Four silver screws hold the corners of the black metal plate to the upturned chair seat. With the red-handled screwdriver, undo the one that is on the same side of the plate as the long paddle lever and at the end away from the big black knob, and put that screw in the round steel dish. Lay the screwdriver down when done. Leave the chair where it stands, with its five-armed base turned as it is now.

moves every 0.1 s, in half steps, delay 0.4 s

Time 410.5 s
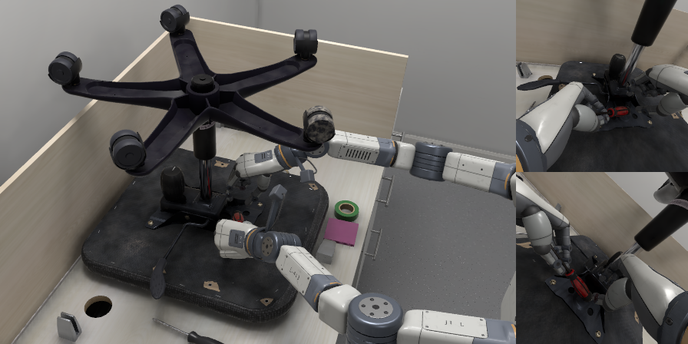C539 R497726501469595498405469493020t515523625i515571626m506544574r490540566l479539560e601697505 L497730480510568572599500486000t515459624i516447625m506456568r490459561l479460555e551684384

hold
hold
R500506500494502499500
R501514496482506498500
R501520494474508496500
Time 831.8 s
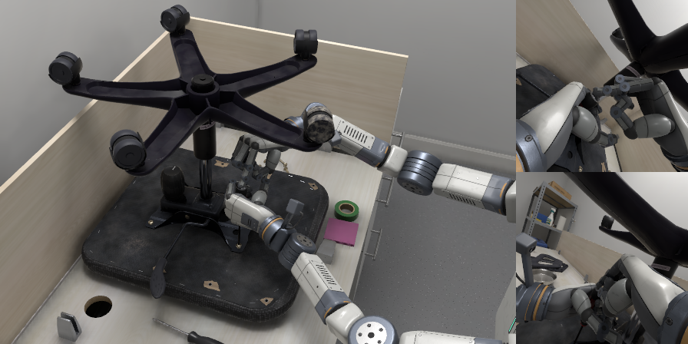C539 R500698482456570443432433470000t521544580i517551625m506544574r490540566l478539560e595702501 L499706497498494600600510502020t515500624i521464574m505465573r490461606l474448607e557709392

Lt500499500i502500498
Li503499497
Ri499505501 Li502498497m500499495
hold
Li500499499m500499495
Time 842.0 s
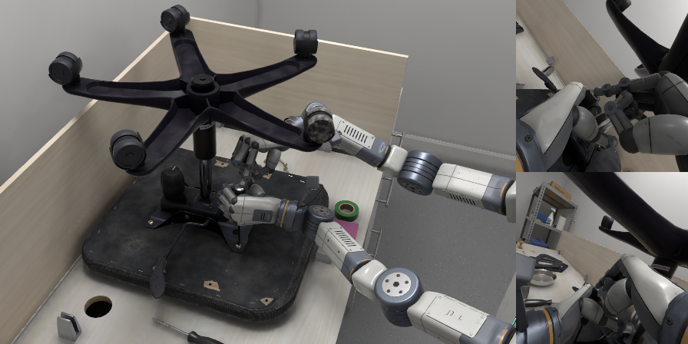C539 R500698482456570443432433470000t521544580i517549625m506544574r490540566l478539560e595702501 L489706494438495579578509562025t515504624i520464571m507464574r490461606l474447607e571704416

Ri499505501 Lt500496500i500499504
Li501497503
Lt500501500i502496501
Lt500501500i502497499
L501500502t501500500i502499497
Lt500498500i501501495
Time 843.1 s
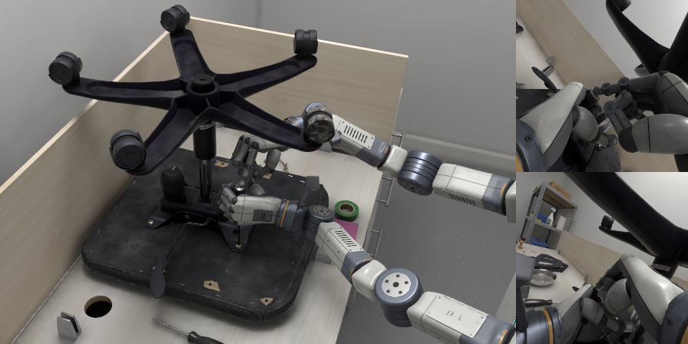C539 R500698482456570443432433470000t521544580i517551625m506544574r490540566l478539560e595702501 L489706495439495579578509561020t515500624i521464573m506465573r490461606l474447607e571704416

L513498505500540500500i499498507
L521498507500556500500i501497506
L527498507500568500500t500501500i503496503
L524500502500556500500i503496501
L516500500500538500500t500501500i503497499
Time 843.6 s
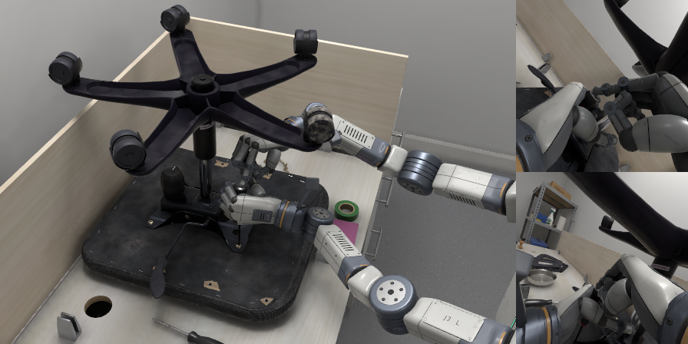C539 R500698482456570443432433470000t521544580i517550625m506544574r490540566l478539560e595702501 L490706495445495584583509555018t515500625i518468572m506465573r490461606l474447607e566706411

L512500503500528500500t500499500i502500496e494498484
L510500500500526502500t500499500i501502493e495498488
L508502500500522500500i499503495e498500493
Lt500501500i497504497e500502498
L502502500500504500500i497504498
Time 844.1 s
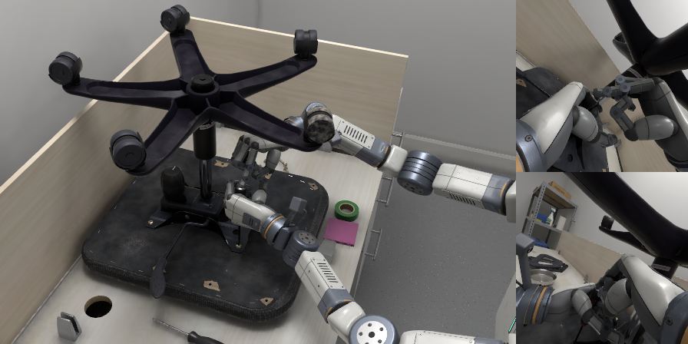C539 R500698482456570443432433470000t521544580i517550625m506544574r490540566l478539560e595702501 L498706497490494599599509510021t515501624i521462577m506465573r490461606l474447607e557709393

L500502500t500500499i497503500
Lt500499500i497501503
Li499499506
Li501497506
Lt500501500i503496503
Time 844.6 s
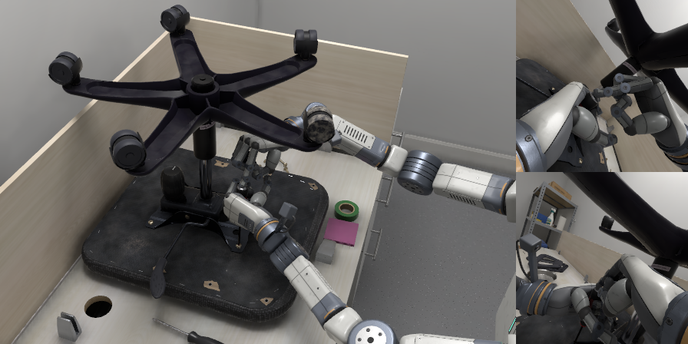C539 R500698482456570443432433470000t521544580i517550625m506544574r490540566l478539560e595702501 L500706497506495600599509495019t515500624i519467571m506465573r490461606l474447607e557708391

L500500500500500500500t500501500i503497499m500499495
Li502499496
Li500500495m500499496
Lt500499500i499501494m500498496
Li498501493
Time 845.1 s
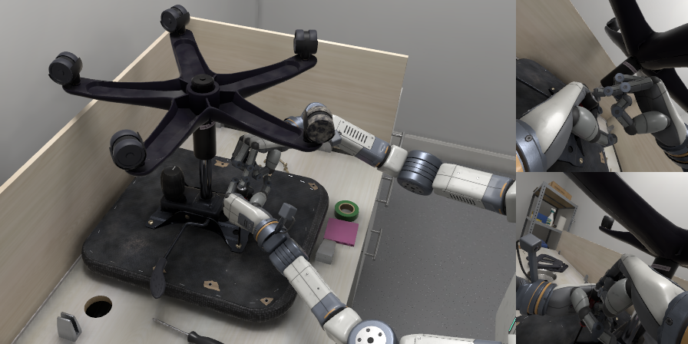C539 R500698482456570443432433470000t521544580i517551625m506544574r490540566l478539560e595702501 L500706497506495600599509495020t515500624i519465577m506465573r490461606l474447607e557708391

Lt500501500i498500493m499499496
Lt500501500i499500494m499499496
Lt500500499i500499496m499498496
Lt500499500i502498498m500498497
hold
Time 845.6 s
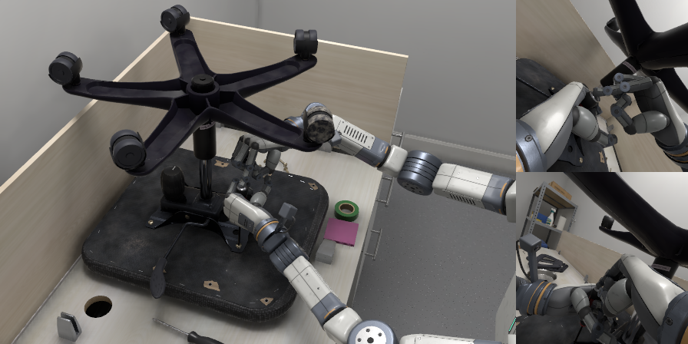C539 R500698482456570443432433470000t521544580i517551625m506544574r490540566l478539560e595702501 L500706497506495600599509495020t515500624i519464570m506464568r490461606l474447607e557708391

Ri499503500
hold
hold
Ri499502500
hold
L498502500
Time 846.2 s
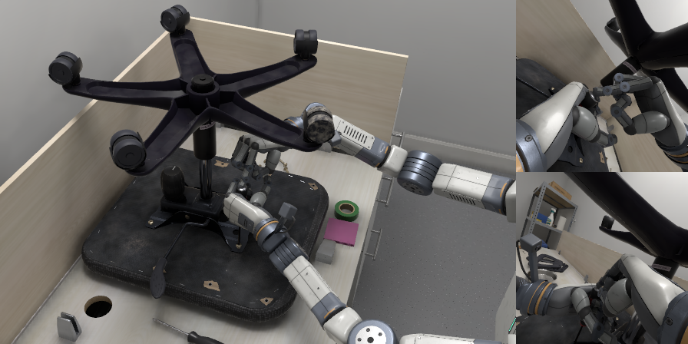C539 R500698482456570443432433470000t521544580i517551625m506544574r490540566l478539560e595702501 L500706497506495600599509495021t515500625i520464567m505464566r490461606l474447607e557708391

hold
L499502498
hold
Ri500501500
hold
L496500499502492500500
L494500501502482500500
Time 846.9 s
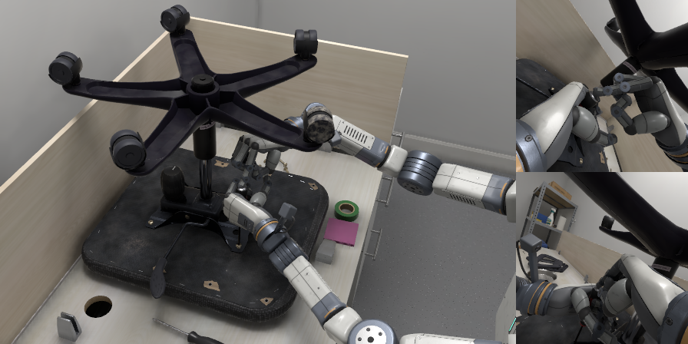C539 R500698482456570443432433470000t521544580i517551625m506544574r490540566l478539560e595702501 L500706497506495600599509495020t515500625i520464567m505464566r490461606l474447607e557708391

L492500500500478500500
L489502502498476500500
L484502500500462500500
L476502498500440500500
L474502496500434500500e536490579
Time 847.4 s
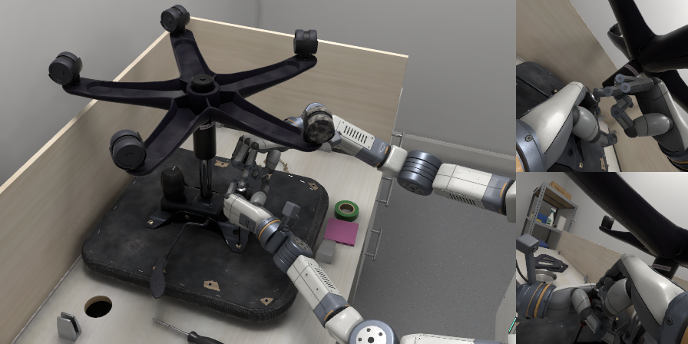C539 R500698482456570443432433470000t521544580i517550625m506544574r490540566l478539560e595702501 L498706497495494600599509505021t515500625i520464567m505464566r490461606l474447607e557709392

L479504493500444498500
Ri499502500 L481504493500454500500
L487504495500468500500
L497502497502486500500
Ri499503500
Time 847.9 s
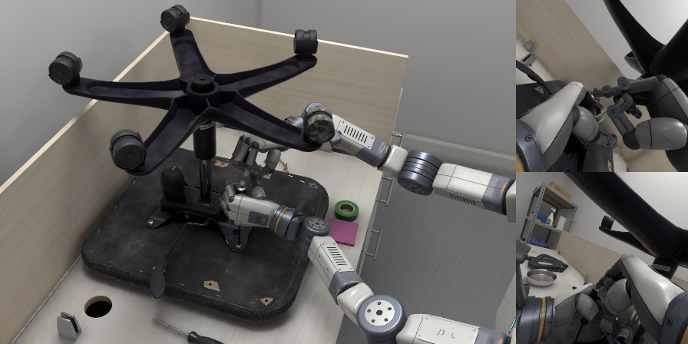C539 R500698482456570443432433470000t521544580i517550625m506544574r490540566l478539560e595702501 L491706495451495587586509550021t515500625i520464567m505464566r490461606l474447607e564706407

L498502500
Ri499504501
Lt500502500i500499500m500499500
Lt500501500i500502504m500501506
Ri499503500 Lt500500499m500500508
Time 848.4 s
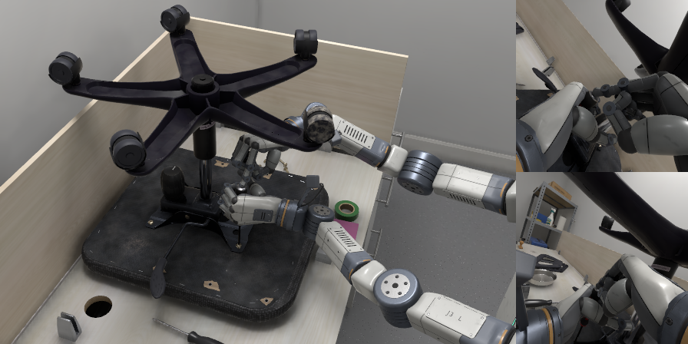C539 R500698482456570443432433470000t521544580i517549625m506544574r490540566l478539560e595702501 L489706494438495579578509562021t515500625i520464567m505464566r490461606l474447607e570704416

Lt500499500i500502503m500499508
L501500502i500502503m500501504
Lm500503501
Lt500501500i500502503m500503499
Lt500500499m500502498
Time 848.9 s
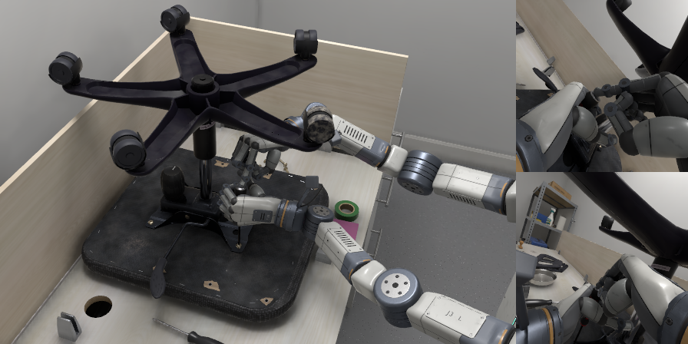C539 R500698482456570443432433470000t521544580i517550625m506544574r490540566l478539560e595702501 L489706494438495579578509562020t515500624i520465570m505465572r490461606l474447607e570704416

Lt500499500
Lt500499500
Ri499504501
hold
hold
Ri499503500 L505500503500518500500i499500500
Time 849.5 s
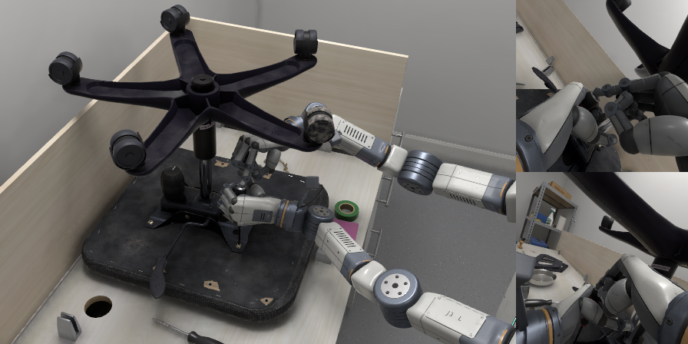C539 R500698482456570443432433470000t521544580i517550625m506544574r490540566l478539560e595702501 L489706494439495579578509561016t515500624i520468574m505468573r490461606l474447607e570704416

L513498507500534500500i499501500
L517498504500550500500
L527496509500568500500e448502411
L526500504500562500500e462494427
L512502501500532500500i501499500
L504502501
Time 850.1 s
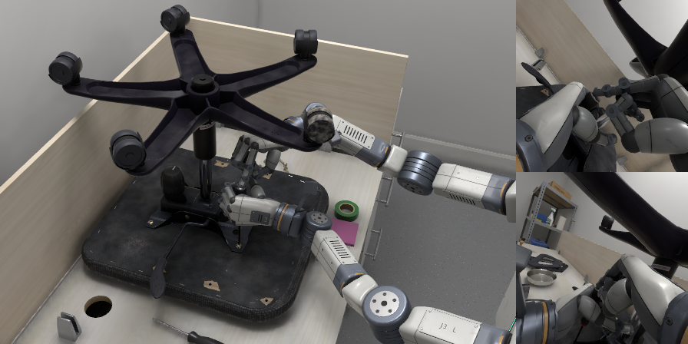C539 R500698482456570443432433470000t521544580i517550625m506544574r490540566l478539560e595702501 L492706496453495588588509547016t515499624i519468575m505468573r490461606l474447607e565707408

Li501498500
L498500500500500500500
hold
Li500501500
hold
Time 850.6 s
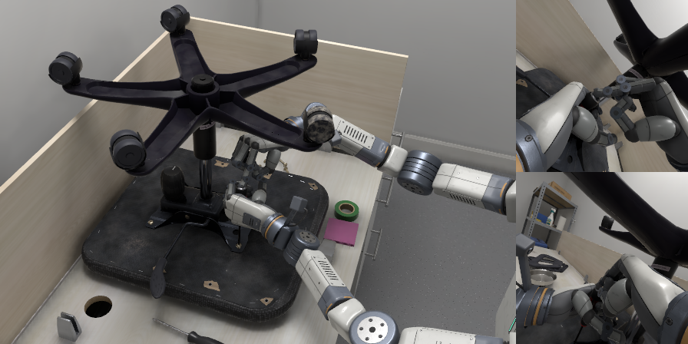C539 R500698482456570443432433470000t521544580i517550625m506544574r490540566l478539560e595702501 L497706497485494599598509515016t515499624i520468574m505468573r490461606l474447607e557707394

L504500501500510500500i499501500
L510500500500520500500
L511500498500526500500i499501500e494500484
L513502499500526502500e495500488
L508504500500518500500e499502494
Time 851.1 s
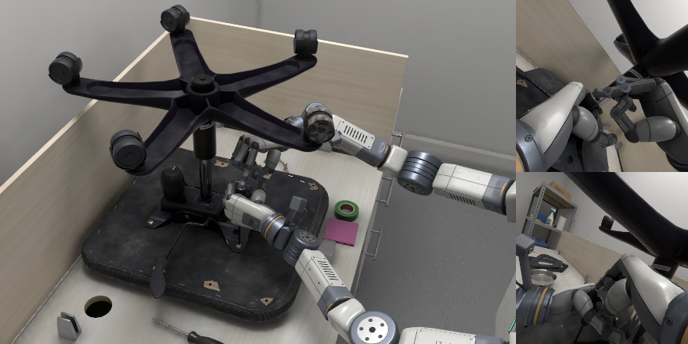C539 R500698482456570443432433470000t521544580i517550625m506544574r490540566l478539560e595702501 L497706497488494599599509512016t515499624i520468575m505468573r490461606l474447607e557707394

Li501501499e500504498
Ri499504501 Li501500499
Li501500499
Li501499499
Ri499503500 Li500499500
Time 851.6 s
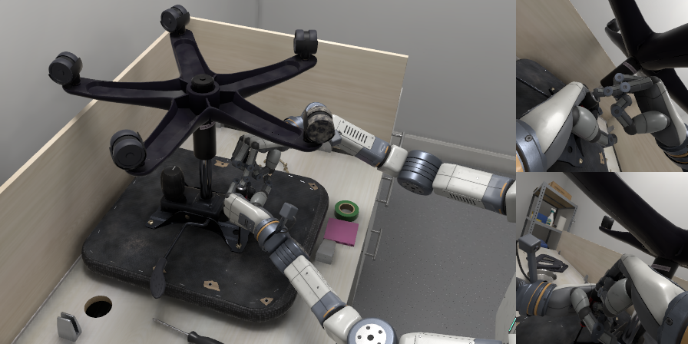C539 R500698482456570443432433470000t521544580i517550625m506544574r490540566l478539560e595702501 L500706497506494600599509495016t515499624i520469575m505468573r490461606l474447607e556707391

Li499496500m500498497
hold
Lm500498497
Li499498500m500498497
Lm500498497
Li499498500m500498497
Lm500498498
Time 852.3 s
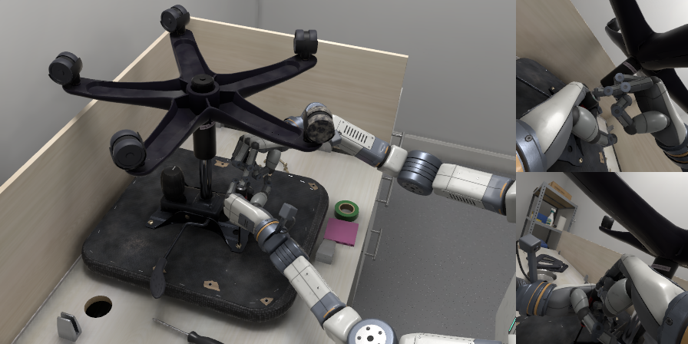C539 R500698482456570443432433470000t521544580i517550625m506544574r490540566l478539560e595702501 L500706497506494600599509495019t515499624i519464574m505465570r490461606l474447607e556708391

Li500498500m500497498
Lm501497498l501501500
Ri499502500 Lt500501500i500498500m501497498
Lm501498497l501502501
L498500500t500501500m500498497l501502501
hold
Lt500499500m499497498l502501499
L496498499500494500500t500502500m498497498l501498499
L492498500500484500500t500501500l500495500
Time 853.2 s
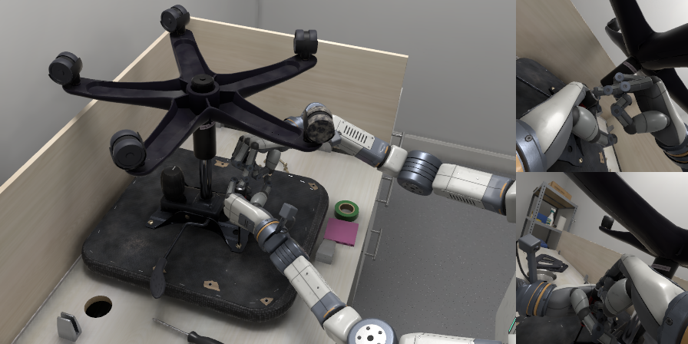C539 R500698482456570443432433470000t521544580i517551625m506544574r490540566l478539560e595702501 L500706497505494600599509495024t515500624i519460574m506462565r490461606l474448608e556708391

Ri500501500 L490500500500476500500t500499500m499497499l499495500
L487502501498472500500t500499500l499496499
L482502500498456500500t499503499m501496499l499500499
L472502497500436500500
L472504495500436500500
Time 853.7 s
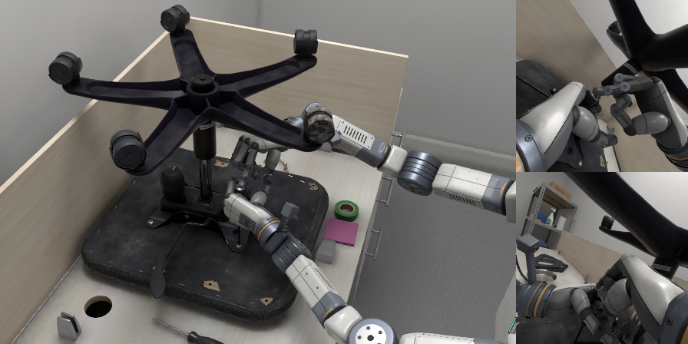C539 R500698482456570443432433470000t521544580i517551625m506544574r490540566l478539560e595702501 L499706497498494600600509503026t515502624i519460574m504461565r490461606l474446607e557708392

L479504493498448500500
L483504492498456500500
Ri499501500 L489502495500472500500
hold
L499502498502498500500t501496501m500499498l503504500
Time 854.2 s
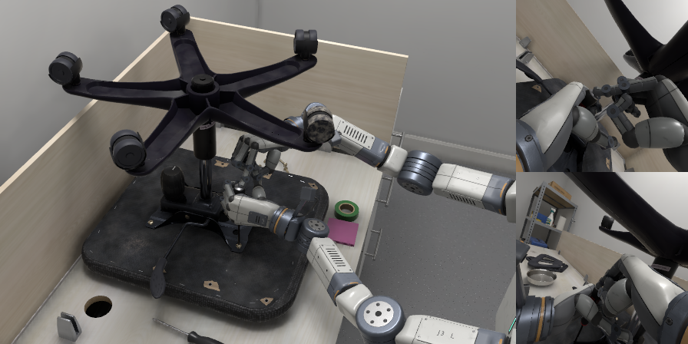C539 R500698482456570443432433470000t521544580i517551625m506544574r490540566l478539560e595702501 L492706496457494590590509543029t514504624i519460574m505460565r490461606l472445607e562707404

Lm500499497
Ri499502500 Lt500501500m500498496l504504500
Ri499503500 Lt500502500i501504499m500502503l503504500
Lt500500499i501505499m500501506
Lt500497500i502505498m500500507l501502500
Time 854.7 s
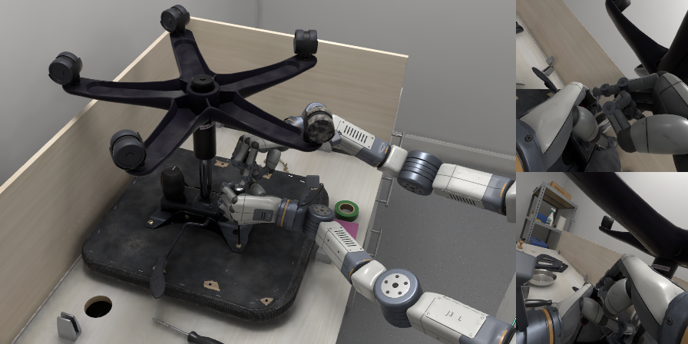C539 R500698482456570443432433470000t521544580i517550625m506544574r490540566l478539560e595702501 L489706494439495579578509562028t514504624i519460574m505460565r490461606l473445607e570704416

Li502505498m500499507l499499500
Ri499504500 Lt500501500i502505498m500499507l497496500
R498502500 Lt500501500i501504499m500502503
Lt500499500i499502502m500503500
Ri499505501 Li497498504l501500500
